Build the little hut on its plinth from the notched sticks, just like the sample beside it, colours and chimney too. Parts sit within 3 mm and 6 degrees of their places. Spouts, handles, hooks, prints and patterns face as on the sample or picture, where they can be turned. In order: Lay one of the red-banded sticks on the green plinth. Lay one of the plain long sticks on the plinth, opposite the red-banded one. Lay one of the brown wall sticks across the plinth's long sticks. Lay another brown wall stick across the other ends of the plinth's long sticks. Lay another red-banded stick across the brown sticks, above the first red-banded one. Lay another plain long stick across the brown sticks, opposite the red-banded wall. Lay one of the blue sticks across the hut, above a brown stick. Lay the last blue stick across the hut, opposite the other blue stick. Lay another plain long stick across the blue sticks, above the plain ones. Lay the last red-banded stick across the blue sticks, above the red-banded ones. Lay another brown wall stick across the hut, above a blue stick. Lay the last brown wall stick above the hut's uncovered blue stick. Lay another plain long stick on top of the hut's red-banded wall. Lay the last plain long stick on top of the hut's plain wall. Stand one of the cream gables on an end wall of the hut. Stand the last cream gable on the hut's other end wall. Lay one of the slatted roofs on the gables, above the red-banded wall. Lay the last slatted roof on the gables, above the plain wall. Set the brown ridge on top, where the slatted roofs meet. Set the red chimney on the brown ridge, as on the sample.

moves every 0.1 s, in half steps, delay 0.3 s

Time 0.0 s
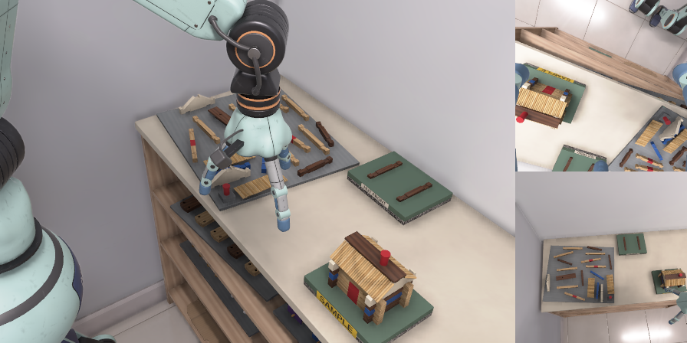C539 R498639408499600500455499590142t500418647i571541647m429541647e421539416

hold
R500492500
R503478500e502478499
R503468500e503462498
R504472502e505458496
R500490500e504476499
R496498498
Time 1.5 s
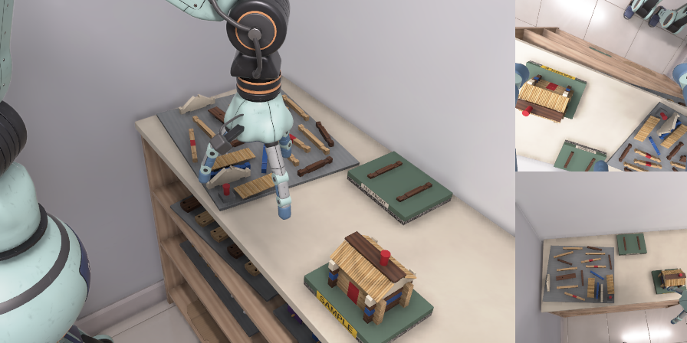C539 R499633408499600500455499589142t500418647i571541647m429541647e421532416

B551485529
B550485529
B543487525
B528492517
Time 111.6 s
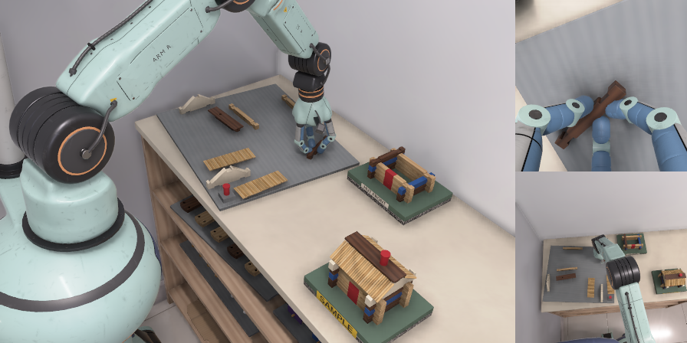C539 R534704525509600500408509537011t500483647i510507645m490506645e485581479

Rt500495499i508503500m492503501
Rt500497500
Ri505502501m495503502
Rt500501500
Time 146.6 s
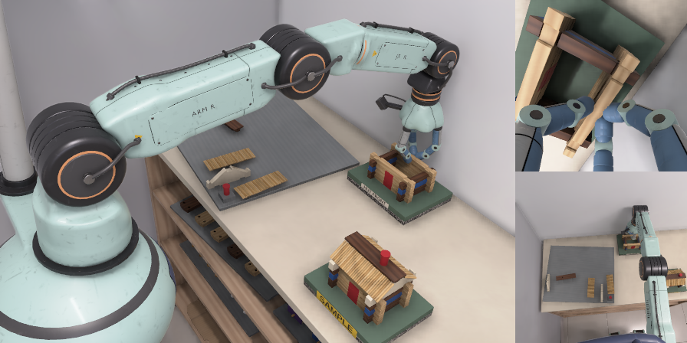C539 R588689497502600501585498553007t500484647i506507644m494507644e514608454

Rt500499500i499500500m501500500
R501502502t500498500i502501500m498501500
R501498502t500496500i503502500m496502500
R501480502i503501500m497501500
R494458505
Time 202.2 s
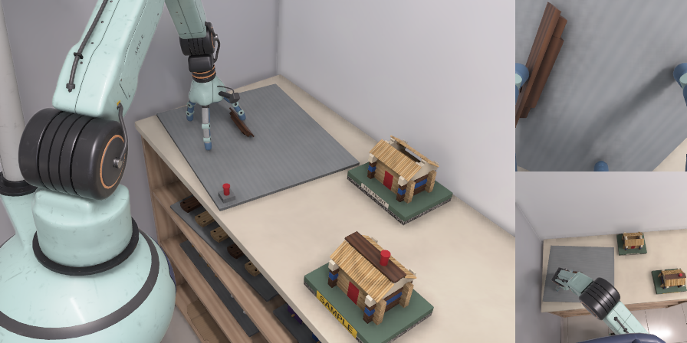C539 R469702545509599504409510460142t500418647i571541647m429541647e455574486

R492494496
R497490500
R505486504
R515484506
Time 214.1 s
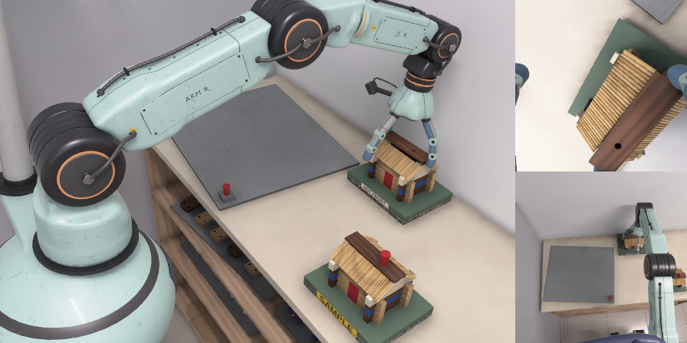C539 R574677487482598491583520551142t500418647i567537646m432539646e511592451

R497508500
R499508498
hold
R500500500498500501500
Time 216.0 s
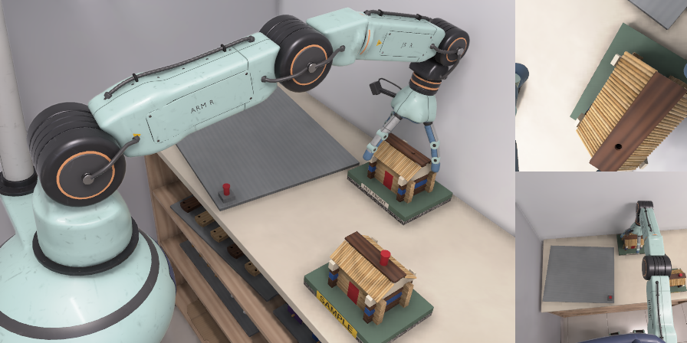C539 R574678487476597489582526551142t500418647i578545642m421546642e514603452

R493456500
R467458500i484491503m516491503
R440472497502502499500t500505500i488493501m512493501
R422484496500502497500t500503500i489493500m511493500
R406500495501502494500t500504500i489494500m510494500
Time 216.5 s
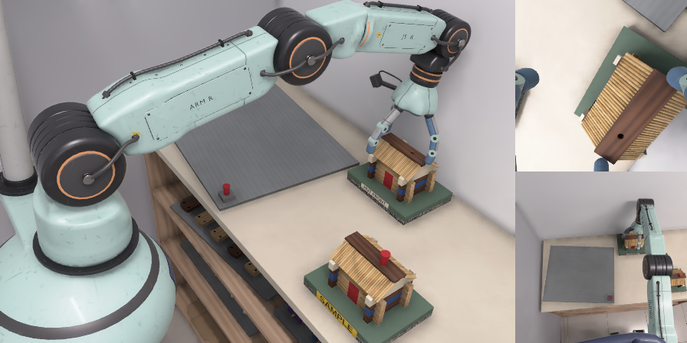C539 R573673487476597490582526551129t500429647i563537646m437537646e513600452

R394514495502502493500t500504500i490494500m510494500
R390520493504504492500t500506500i489494500m511494500
R386522495504504492500t500508500i489494500m510494500
R386522495504502492500t500510500i490494500m510494500
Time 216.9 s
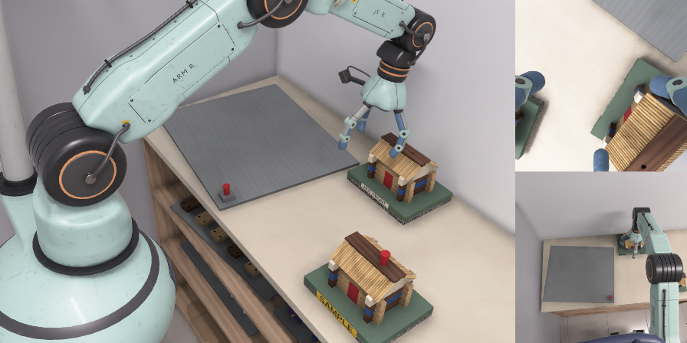C539 R554671486480598491584522550107t500434647i550529646m449530647e502575450

R388524494502502493500t500510500i490494500m510494500
R388524494502504493500t500510500i490494500m510494500
R388524494504504492500t500509500i490494500m510494500
R388524494504504492500t500511500i490494500m511494500
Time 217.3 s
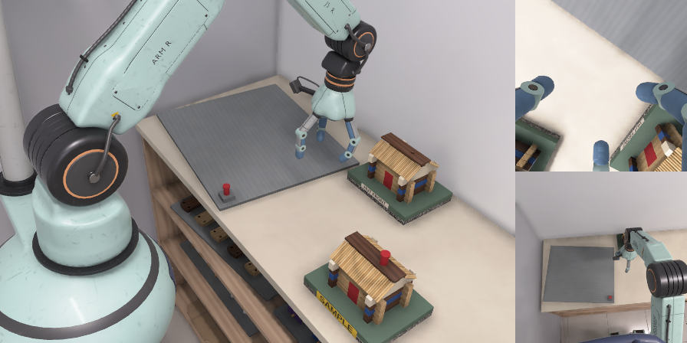C539 R530676484487599495586514549082t500443647i539522647m460523647e489558448

R391524494504502492500t500512500i490494500m511494500
R389526496502502493500t500512500i490494500m511494500
R395530496502504493500t500513500i496497500m505497500
R409534496502502496500t500513500i495497500m505497500
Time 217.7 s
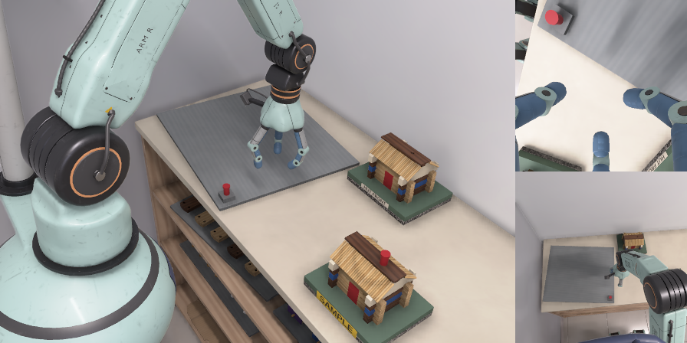C539 R506681483494600498588507547056t500456647i527516647m472516647e477549447

R429534496502500499500t500513500
R459530498t500504498i493496498m507496498
R480524500t500501500i499500500m501499500
R493512500t500505498i495497498m505497498
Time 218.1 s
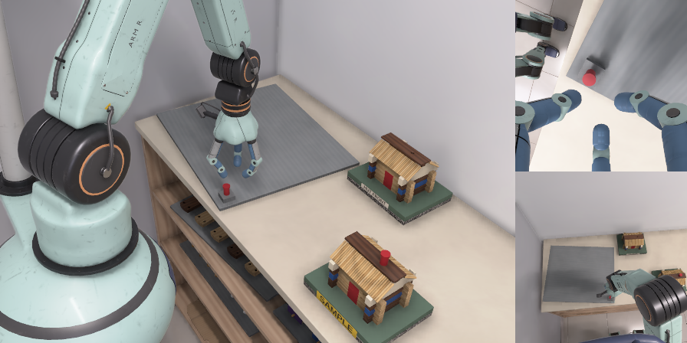C539 R485688481499600499589502545033t500472647i520511647m480512647e468546450

Rt500512496i489494494m511494494
Rt500501500i502501500m498501500
Rt500499502i505503502m495503502
R503504500
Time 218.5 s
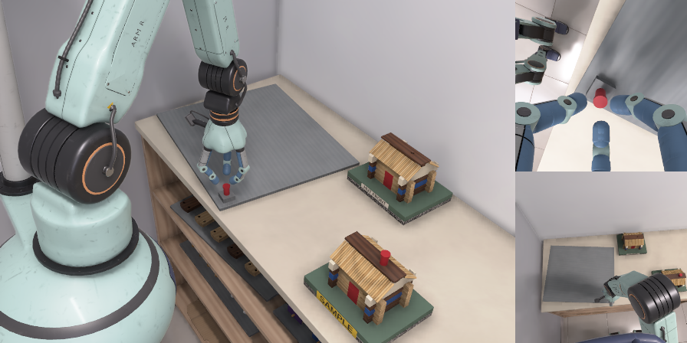C539 R481692481498600499589502545023t500478646i515509646m485509646e468548454

R503516500502500499500
R502526499
R500532500
R501530502
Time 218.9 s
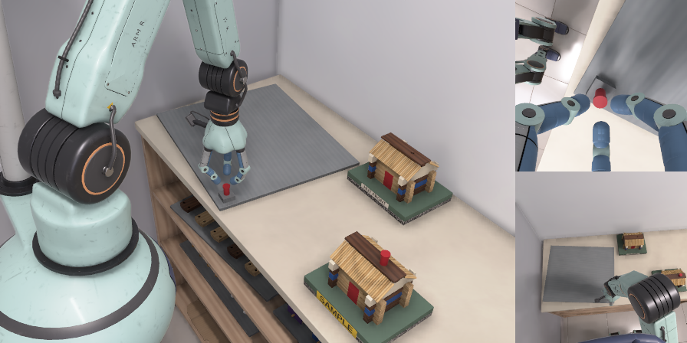C539 R481692481498600500589502545025t500479647i517510646m483510646e468548454

R500520500
R500510500
R499504498
hold
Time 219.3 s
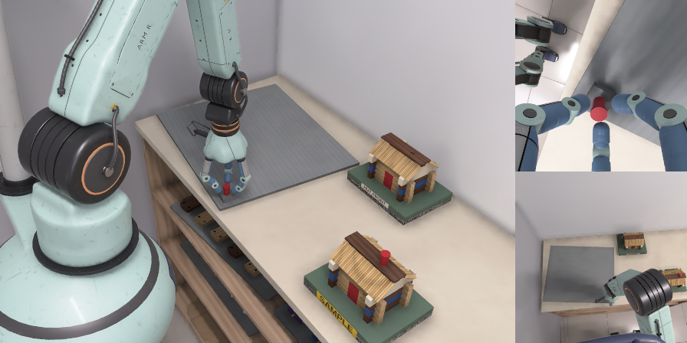C539 R481699481499600500589501545026t500479647i518510646m482511647e471552458

R500500500
hold
Rt500506500i496498500m504497500
hold
Rt500506500i496498500m504497500
Rt500506500i496497500m505498500
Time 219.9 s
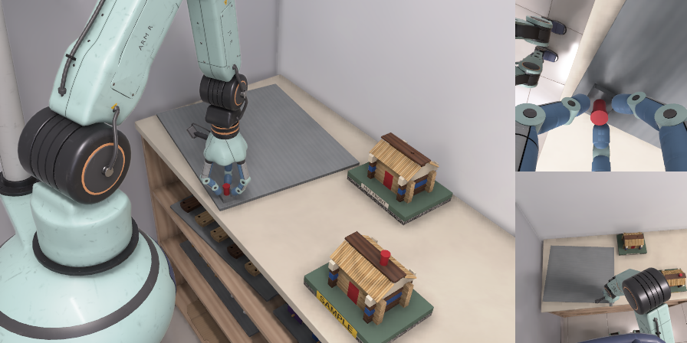C539 R481699481499600500589501545026t500479647i518510646m482511647e472553459

Rt500506500i496498500m505498500
Rt500506500i496497500m505498500
Rt500503499i498499499m502499499
Rt500506496i493496496m507495495
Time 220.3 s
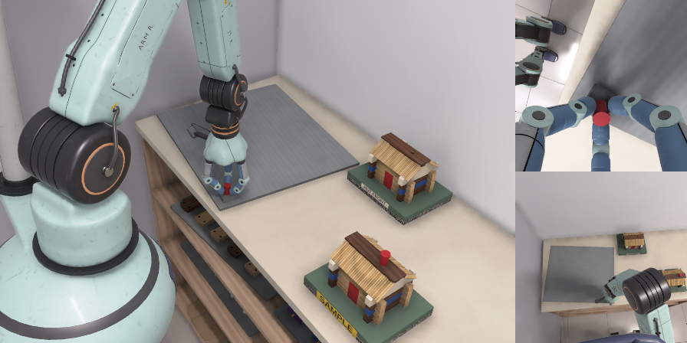C539 R481699481499600500589501545015t500486647i514508647m486508647e472553459

Rt500510494i488493493m512492492
Rt500512494i486492492m515491491
Rt500511494m514492492
hold
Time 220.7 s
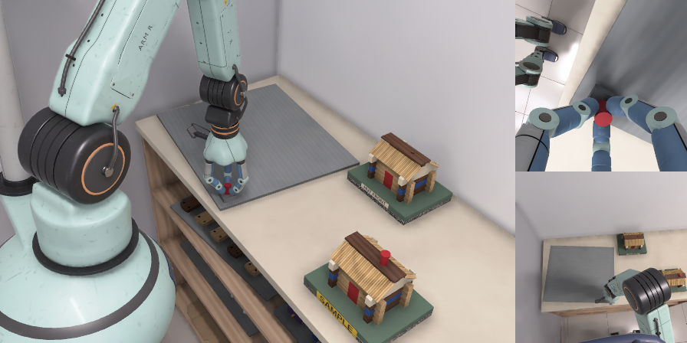C539 R481699481499600500589501545011t500489647i512507647m488507647e472553459

hold
R501476502t500507496i491495495m510494494
R510452503m510494495
R538440501
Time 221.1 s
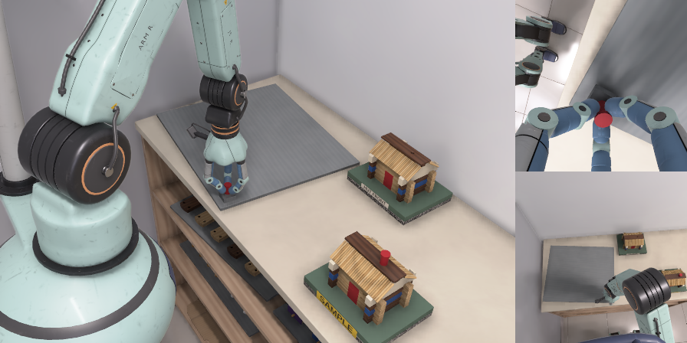C539 R481699481499600500589501545009t500490646i511506646m489507646e472553459

R570440500i491496495
R594448502
R604462502500502497500
R607472502t500509496i489494494m512493493
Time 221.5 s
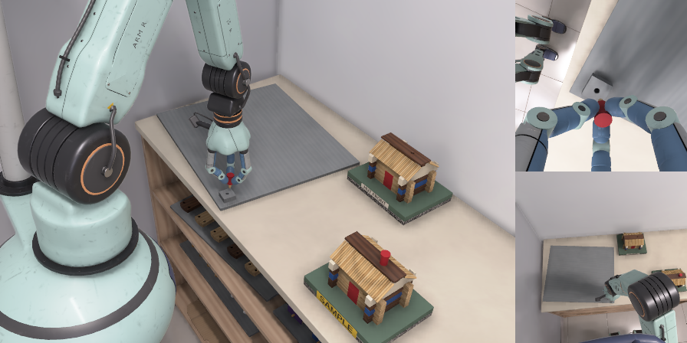C539 R485691481499600500589501545009t500489646i512506646m488507646e469548453

R605476504500500497500t500510495i488494493m513492492
R605478504502500496500i487493493m514491492
R607476502t500509496i489494494m512493493
R607476502500500497500t500507497i491496496m510494495
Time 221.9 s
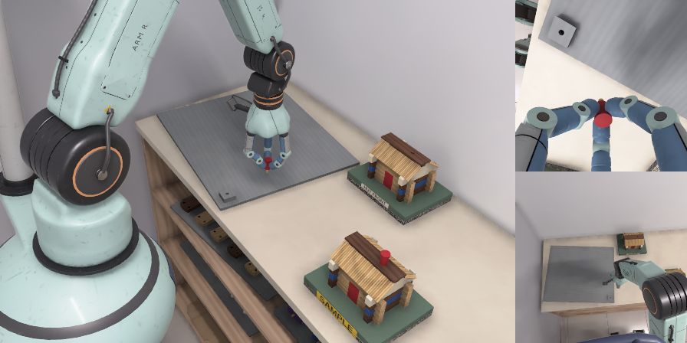C539 R507682482499600501589500545009t500489646i511507646m488507646e474547447

R607476502501500494500
R608476501
R605476504t500508496i490495495m511494494
R605478504502500496500i490495494m511493493
